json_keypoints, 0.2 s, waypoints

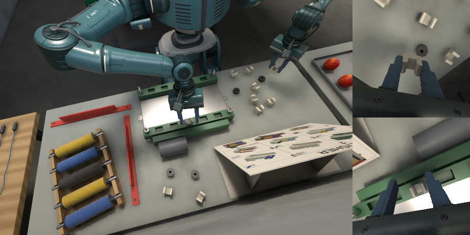R 423 -123 936, 34 2 -94, -21 -97 -10, 46. L 278 296 933, 1 0 -100, -86 -50 -1, 29. Base. Camera 690 -198 1491, -46 5 -89, 23 97 -7
{"right": {"points": [382.1, -125.5, 1048.4, 430.1, -90.9, 938.9, 416.3, -155.2, 932.5]}, "left": {"points": [276.5, 295.6, 1052.9, 256.5, 283.2, 932.7, 299.0, 307.9, 933.2]}, "base": [0.0, 0.0, 0.000]}

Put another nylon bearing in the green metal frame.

{"right": {"points": [452.9, -140.6, 1048.1, 517.3, -109.0, 946.3, 470.0, -150.0, 925.1]}, "left": {"points": [295.6, 198.9, 1103.0, 277.0, 200.5, 982.9, 314.7, 197.0, 983.0]}, "base": [-0.4, -0.2, 0.000]}
